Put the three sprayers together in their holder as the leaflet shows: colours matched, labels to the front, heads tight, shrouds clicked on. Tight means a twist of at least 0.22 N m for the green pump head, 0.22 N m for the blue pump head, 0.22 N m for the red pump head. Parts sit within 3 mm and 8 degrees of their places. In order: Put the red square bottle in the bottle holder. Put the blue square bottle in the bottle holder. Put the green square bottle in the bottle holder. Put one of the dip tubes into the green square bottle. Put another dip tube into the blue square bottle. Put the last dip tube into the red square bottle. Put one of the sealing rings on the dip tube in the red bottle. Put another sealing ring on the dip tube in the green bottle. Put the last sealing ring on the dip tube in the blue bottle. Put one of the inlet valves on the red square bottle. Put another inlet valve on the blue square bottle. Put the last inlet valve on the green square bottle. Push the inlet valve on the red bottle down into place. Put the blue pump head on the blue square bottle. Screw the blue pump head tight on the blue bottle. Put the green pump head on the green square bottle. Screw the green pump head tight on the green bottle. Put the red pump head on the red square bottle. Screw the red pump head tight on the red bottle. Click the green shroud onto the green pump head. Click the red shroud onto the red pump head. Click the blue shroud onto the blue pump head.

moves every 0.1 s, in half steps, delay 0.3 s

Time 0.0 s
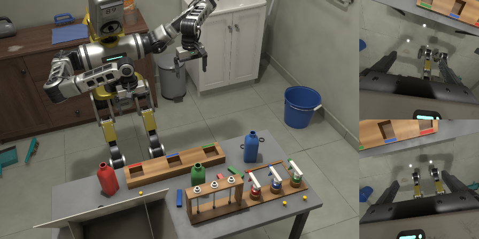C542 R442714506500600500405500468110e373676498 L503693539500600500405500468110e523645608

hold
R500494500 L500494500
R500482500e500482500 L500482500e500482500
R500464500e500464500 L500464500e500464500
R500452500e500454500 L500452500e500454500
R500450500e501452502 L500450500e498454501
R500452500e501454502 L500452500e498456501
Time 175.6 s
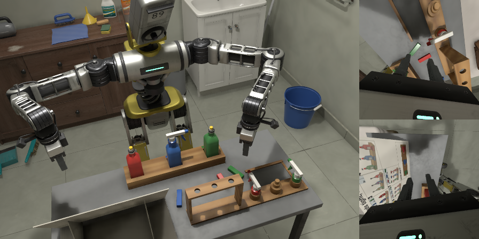C542 R387708429501600500448500586034e344672484 L559733458498600499478498403044e585673526

L590526480500414500505
L589528479498414501500
L587526480498414501500
L582524480499420503497e490506474
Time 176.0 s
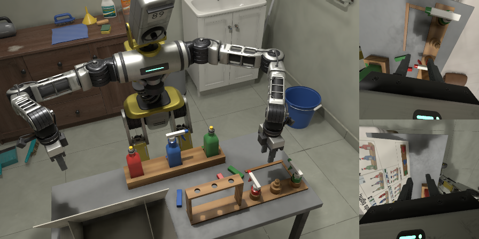C542 R387707429501600500448500586034e344672484 L578738453498600498541499409044e585675526

L574522482501428502500
L562518484500442500500
L546514488499454498500
L532510492499468498500
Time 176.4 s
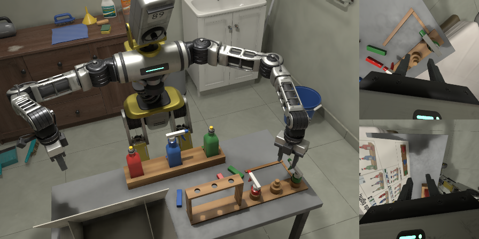C542 R387708429501600500448500586034e344673483 L597744449498600497588500453046e583678521

L521506493500480500500
L512504498500488500500
L506502499500494500500
hold
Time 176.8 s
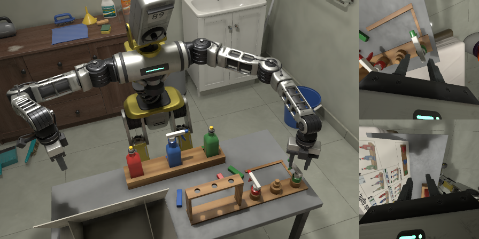C542 R387707429501600500448500586034e344673483 L604746447499600497596500472046e581680516

hold
hold
hold
hold
hold
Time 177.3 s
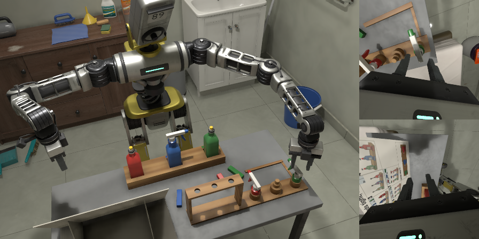C542 R387707429501600500448500586034e344673483 L604747447499600497597500475046e580680516

L501500502
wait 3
L500518500
L500534500
L500538500
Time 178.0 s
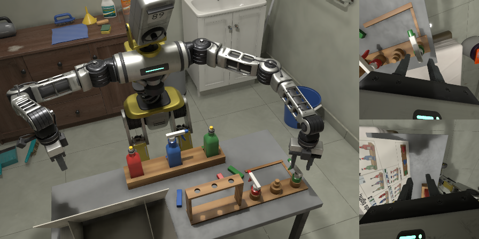C542 R387707429501600500448500586034e344673483 L604747447499600497597500475046e581680516

L499528498
L499516498
L500506500
hold
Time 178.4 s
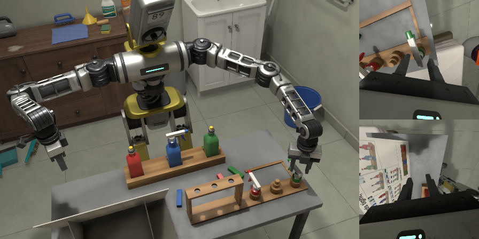C542 R387707429501600500448500586034e344673483 L604753447499600497597500475046e579683515

L500500500500500500463
hold
hold
hold
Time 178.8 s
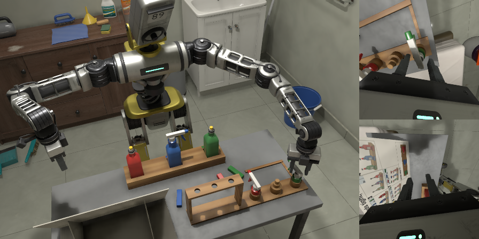C542 R387707429501600500448500586034e344673483 L604754447499600497597500475044e579683515

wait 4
L500482500
L500464500
L501450502
L498444501500502500500
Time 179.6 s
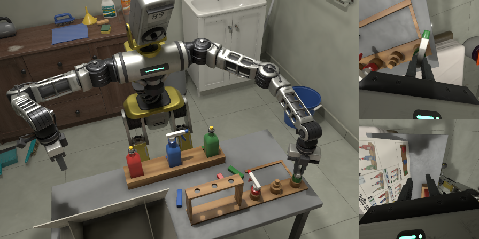C542 R387708429501600500448500586034e344673483 L604754447499600497597500475013e580683515

L488438507500516500500e512466518
L472436511499534498500
L453450522499558498500
L438468528501578497500
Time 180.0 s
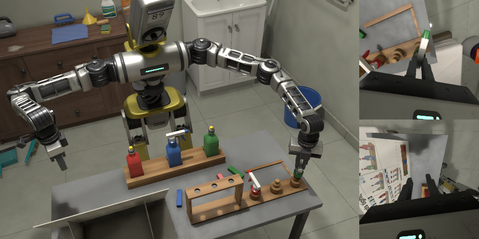C542 R387707429501600500448500586034e344672484 L604743447499600496596500473013e582677518

L431476529501588497500
L430476530502588499500
L428476531502588499500e512488530
L429476532502590499500e506484527
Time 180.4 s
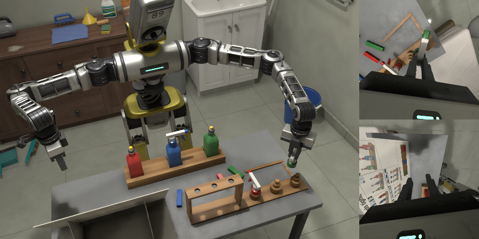C542 R387708429501600500448500586034e344672484 L593733452500600496573498432013e586674527

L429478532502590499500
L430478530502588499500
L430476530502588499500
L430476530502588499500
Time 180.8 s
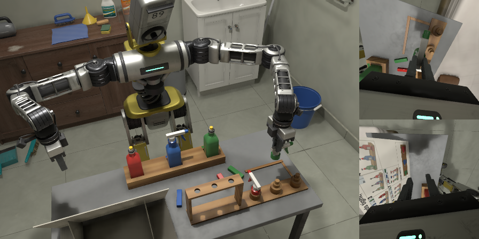C542 R387708429501600500448500586034e344672484 L578728459499600497516497401013e588671533

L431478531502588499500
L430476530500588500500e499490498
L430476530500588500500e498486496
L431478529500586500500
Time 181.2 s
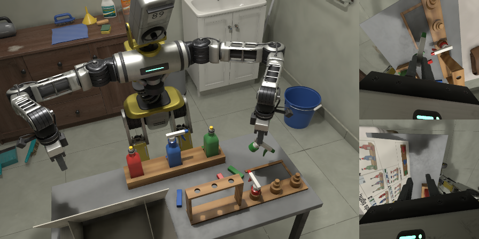C542 R387707429501600500448500586034e344672484 L561723467500600498445498416007e588671535

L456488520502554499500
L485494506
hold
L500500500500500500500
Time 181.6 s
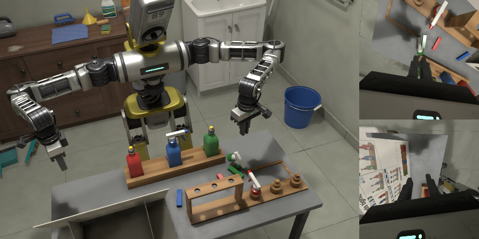C542 R387708429501600500448500586034e344672484 L549718472499600498410499457007e588669534

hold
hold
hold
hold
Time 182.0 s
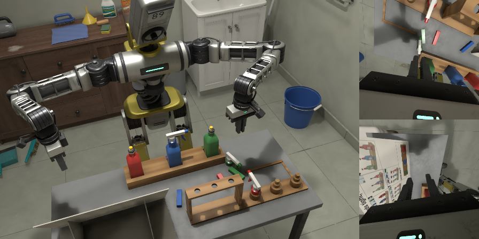C542 R387707429501600500448500586034e344672484 L548718473500600499409499459007e588668533

L500500500500500500531
hold
hold
hold
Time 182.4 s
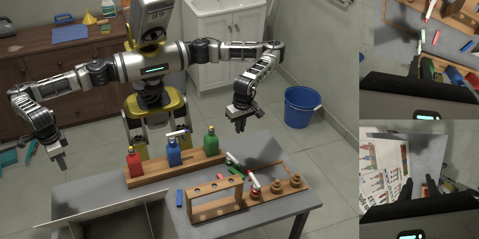C542 R387707429501600500448500586034e344672484 L548718472500600499409499459021e588668533

L500508500
L497524504501498502500
L496546509500494504500
L491574512499492507500
L488596516500492509500
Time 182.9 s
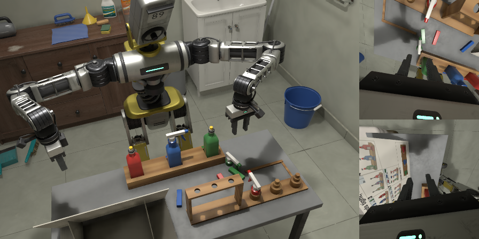C542 R387708429501600500448500586034e344672484 L548720473499600499409499459038e588669534

L487608518500490509500
L489606517500490509500
L490590515501492506500
L492568511500494504500e498518501
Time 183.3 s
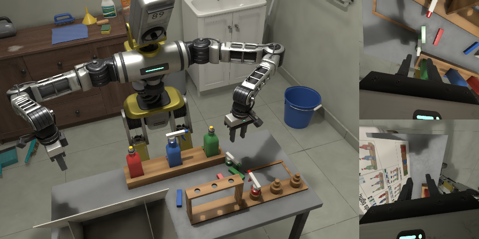C542 R387707429501600500448500586034e344672484 L546736475494600499411495454038e588676536

L493544508500496504500e498506496
L496526505e500504500
L498512501
L500506500
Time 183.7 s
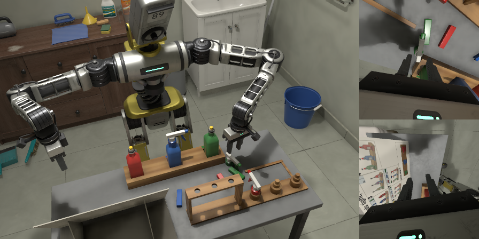C542 R387707429501600500448500586034e344672484 L544754478490599500414491449038e588680537

L500502500500498500500
hold
hold
L500500500
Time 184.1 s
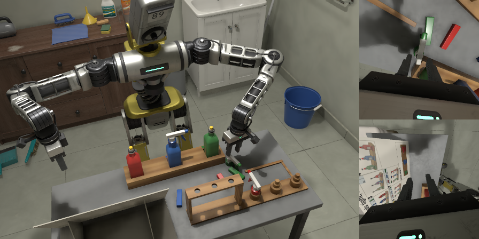C542 R387707429501600500448500586034e344672484 L544757479489599500415490449038e588681536

hold
hold
L499500498
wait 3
L500510500497502499500
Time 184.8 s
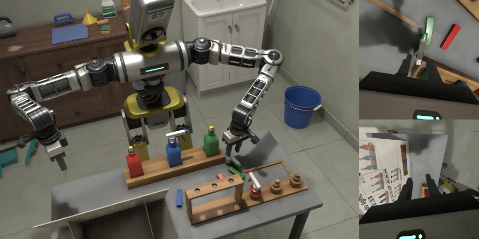C542 R387707429501600500448500586034e344672484 L543757479489599499415490448038e588681536

L500522500496502497500
L500528500496502497500
L499528498494502497500
L500524500
L500516500496502497500
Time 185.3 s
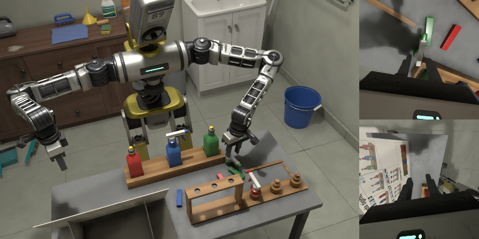C542 R387707429501600500448500586034e344672484 L543760479490599498415490449038e588683536

L500508500
hold
hold
L500500500500500500470
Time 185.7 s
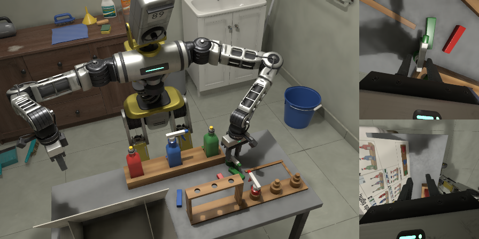C542 R387707429501600500448500586034e344672484 L543764478492600495414490450038e587684536

hold
hold
hold
hold
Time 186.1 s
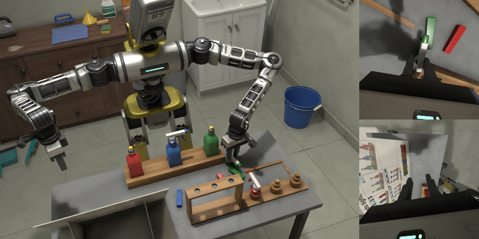C542 R387707429501600500448500586034e344672484 L543764478492600495414491450014e587684536

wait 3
L500486500
L500470500
L500456500
L500446500
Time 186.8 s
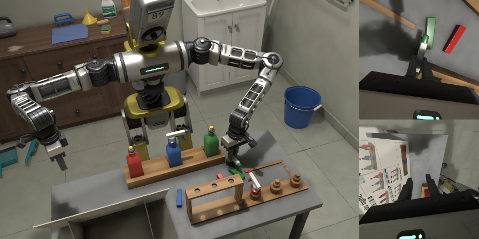C542 R387708429501600500448500586034e344672484 L543763478492600495414491451013e587684536

L502428499
L500412500
L500398500
L497390499502504499500e504462503
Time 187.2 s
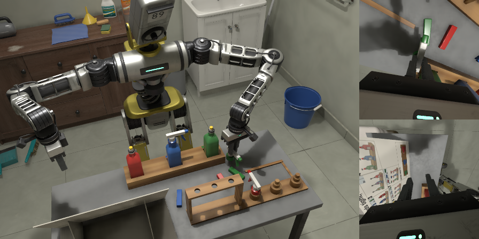C542 R387707429501600500448500586034e344672484 L543751478492600495414490450013e588680539

Re500502500 L485390501501520497500e501460493
L472396504500540496500e498466480
L459418509499562494500e493470470
Re500504500 L448440510499576494500
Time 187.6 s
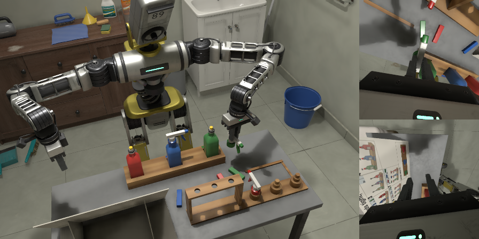C542 R387707429501600500448500586034e344672484 L542728478493600495411491456013e589672540

L444460510499582494500
L443468509499584494500
L444480510501584493500
L444482510502582495500
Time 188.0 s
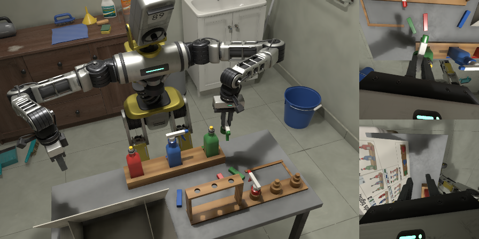C542 R387707429501600500448500586034e344672483 L531713481496600497401496514013e587666532

L448484510503576496500
L455486509501570497500
L463500507501556497500
L472514504501540497500
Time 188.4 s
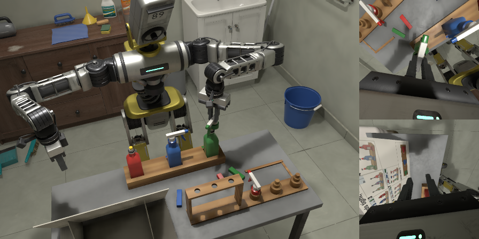C542 R387708429501600500448500586034e344672483 L519709483499600500426499567013e583664520

L486520503500522500500
L494518501500508500500
L500512500
L500508500500500500500
